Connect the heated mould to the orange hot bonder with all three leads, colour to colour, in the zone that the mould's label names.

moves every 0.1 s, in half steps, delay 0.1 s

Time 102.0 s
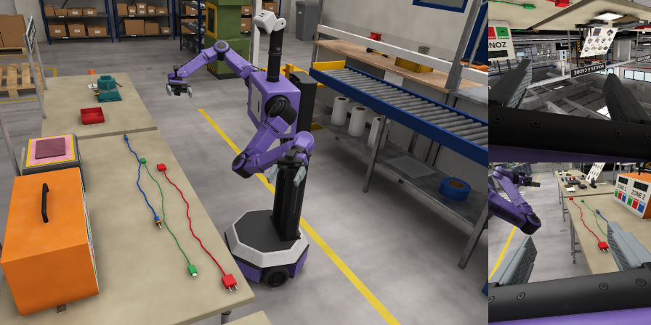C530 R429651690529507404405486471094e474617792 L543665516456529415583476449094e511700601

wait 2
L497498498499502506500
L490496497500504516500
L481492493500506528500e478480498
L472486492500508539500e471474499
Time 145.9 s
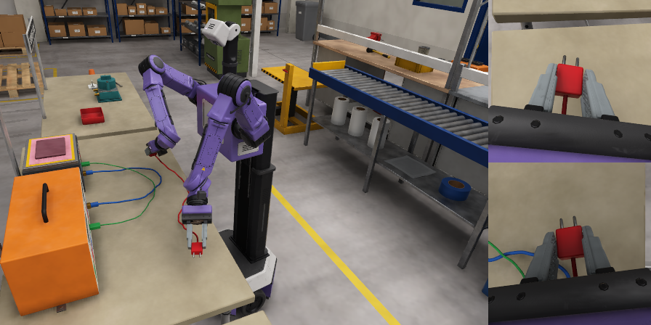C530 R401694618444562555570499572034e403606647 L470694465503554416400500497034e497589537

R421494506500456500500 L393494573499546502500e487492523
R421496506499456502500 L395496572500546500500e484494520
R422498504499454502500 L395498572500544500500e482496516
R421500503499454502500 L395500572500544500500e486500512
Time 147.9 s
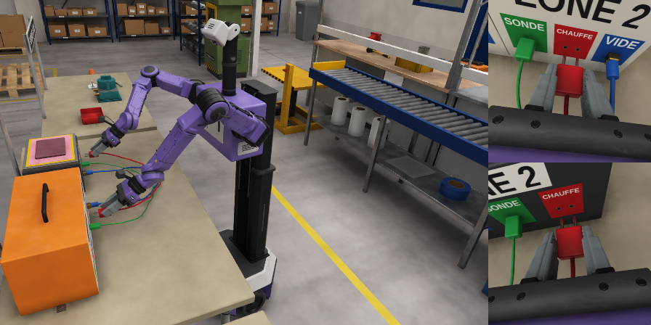C530 R338699614428561468459500591034e388635709 L385699508423554466459500591034e481604532

hold
hold
R493500497 L493500497
R485498493 L487500494
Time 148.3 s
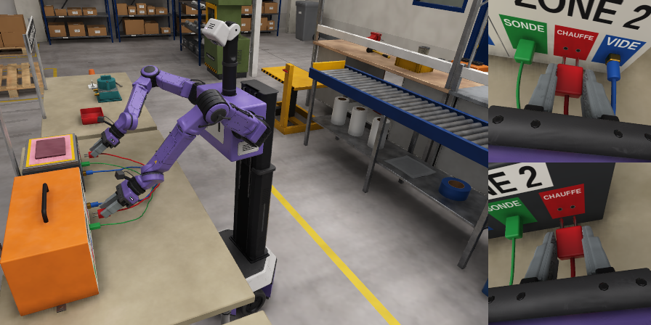C530 R338699614428561467459500591034e388635709 L385699508423554466459500591034e481604532

R482498491 L484500495
R482498491 L485500493
R485500493 L487500494
R487500494 L488498493
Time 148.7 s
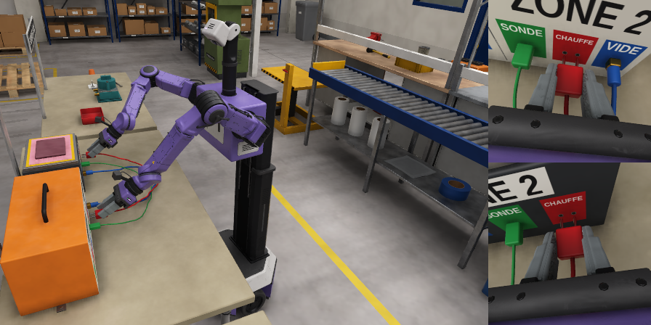C530 R335699612428562468459500591034e387635707 L383699507423554466459500591034e479606532

R487500494 L487498494
R485500493 L485500493
R482500493 L481500492
R478500490 L476500488
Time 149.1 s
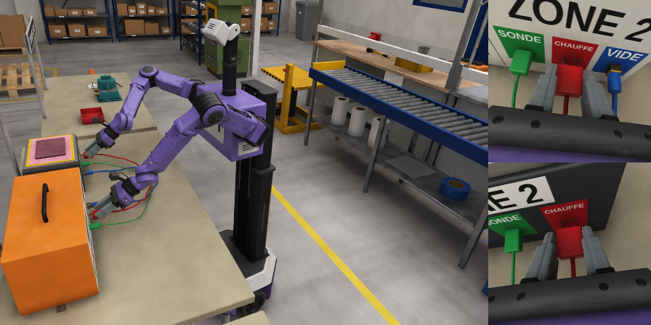C530 R333699611428562468459500591034e387634706 L381699506423554466459500591034e478607532

R472500487 L469500485
R469500485 L466500485
R470500486 L469500485
R466500485 L463500483
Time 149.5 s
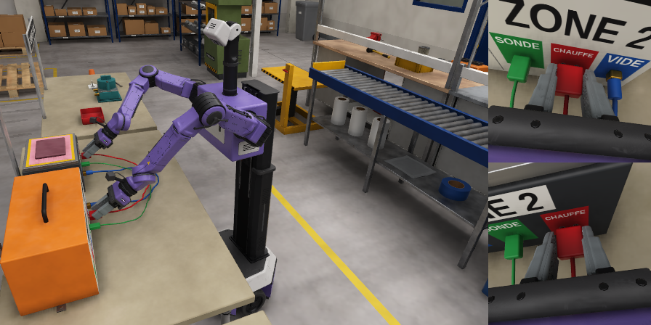C530 R331699610429563468459500591034e386634703 L379699505424556466459500591034e476608533

R464500484 L461500481
R466500485 L463502483
hold
L464500484
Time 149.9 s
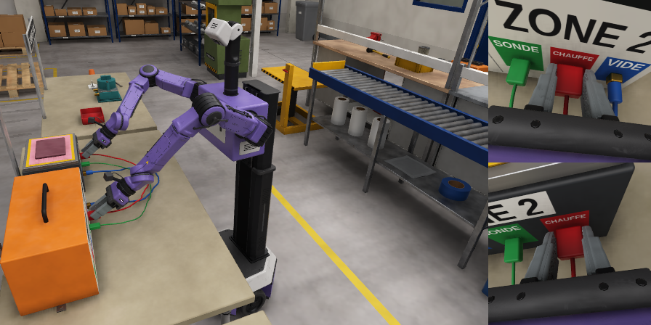C530 R330699610430563468458500591034e386633702 L378699505424556466459500591034e475609533

hold
hold
R478500490 L476500488
R489500494 L485500493e505498497
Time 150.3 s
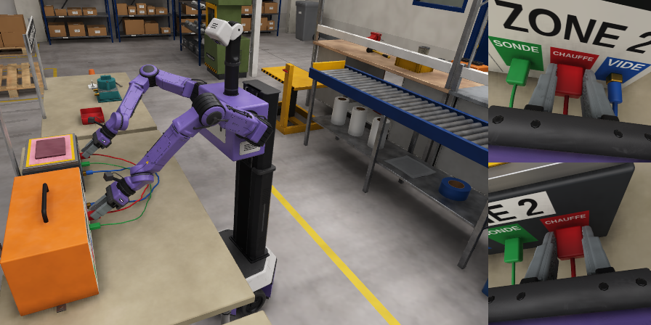C530 R330699610430563468458500591034e386633702 L378699505424556466459500591034e475609533

R497500497 L496500499e509496495
R504500501 L503500503e511496493
R506500502 L503500503e508500493
Le504500495
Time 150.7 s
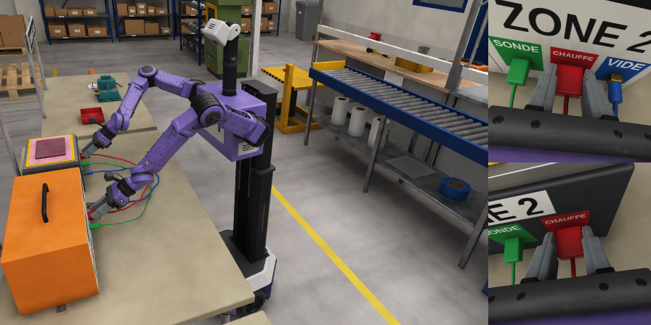C530 R330699610428562468459500591034e386634704 L378699505424555466459500591034e476607532

hold
hold
hold
R502498501500500500500
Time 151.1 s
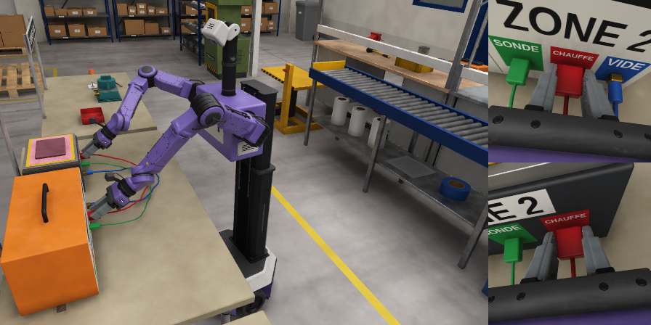C530 R330699610428561467459500591034e386634704 L378699505423554466459500591034e477608532

hold
hold
hold
R503498503500500500517 L505500504500500500517
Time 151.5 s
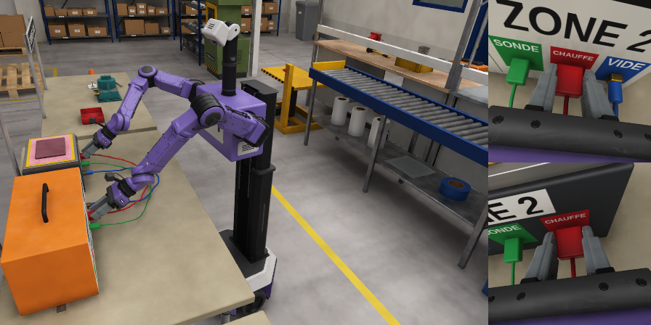C530 R330699610428561467459500591034e386634704 L378699505423554466459500591034e477608532

hold
hold
hold
L501498498
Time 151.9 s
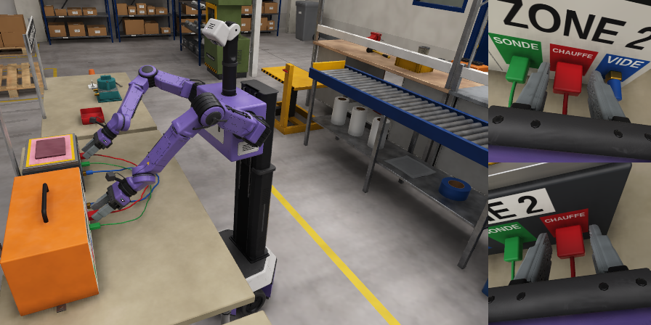C530 R330699610428561467459500591051e386634704 L378699505423554466459500591051e477608532

R513490506 L512488504
R533474514501500498500 L530472514
R557448525 L552448524
R573428533 L572428532
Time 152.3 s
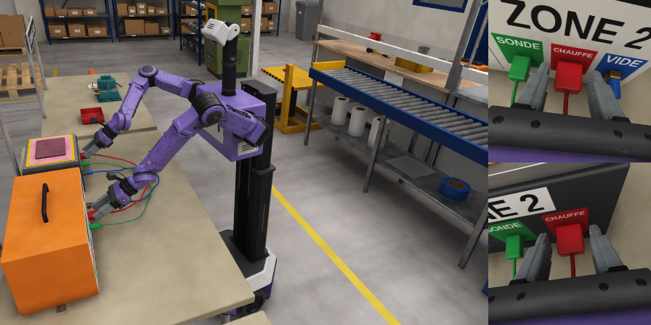C530 R333697612428562468459500591051e388633708 L381697506423554466459500591051e481603533

R581418537 L579416536
R579416536 L581416537e584422537
R567428531 L569428530e575434537
R552442524 L554442525e561448536
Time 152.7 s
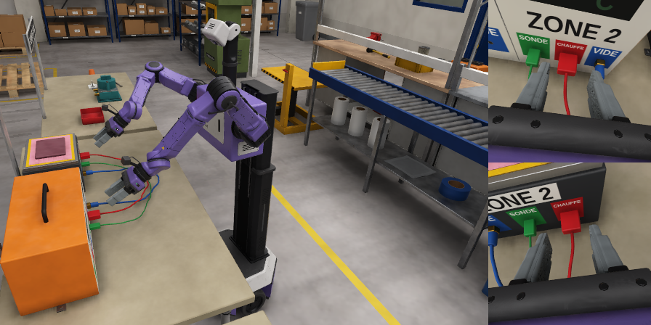C530 R347683618428562467459500591051e394631718 L395683512423554466459500591051e495590538

R534464515 L533464514500500500500e540468524
L515482507
hold
R498500499
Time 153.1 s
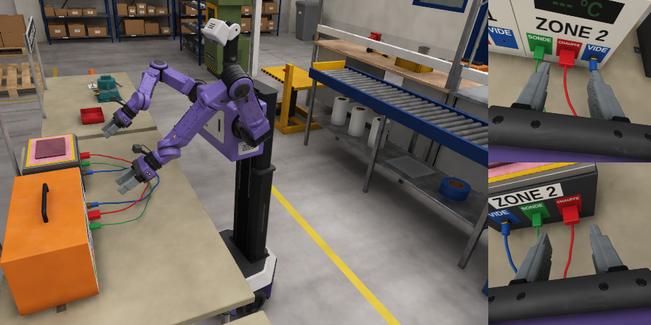C530 R353676620428562468459500591051e396630721 L400677515423554466459500591051e500586541

hold
hold
hold
hold
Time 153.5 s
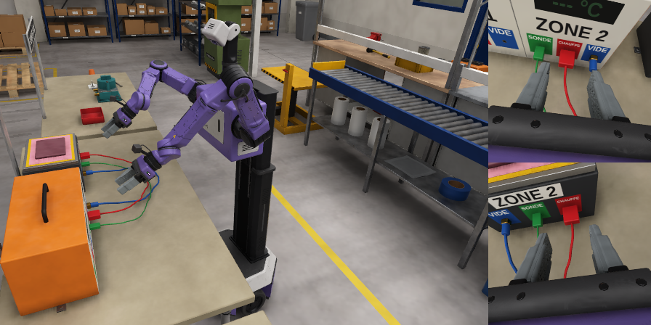C530 R352677620428562468459500591051e396630721 L400677515423554466459500591051e499586541

hold
hold
hold
hold
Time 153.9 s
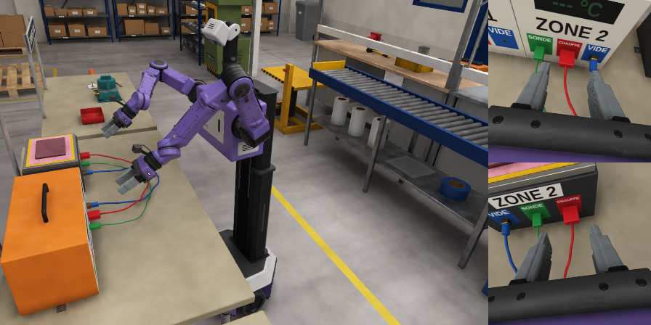C530 R352677620428562468459500591051e396630721 L400677515423554466459500591051e499586541

hold
hold
hold
hold
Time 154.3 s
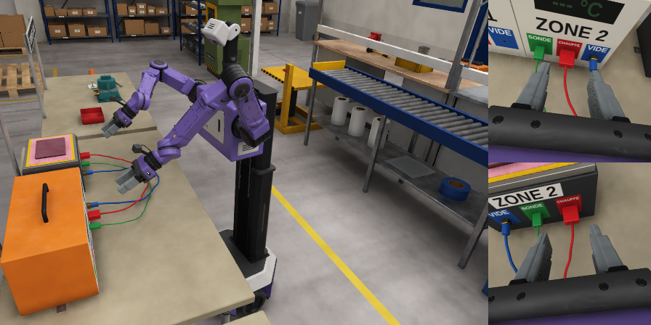C530 R352677620428562468459500591051e396630721 L400677515423554466459500591051e499586541

done
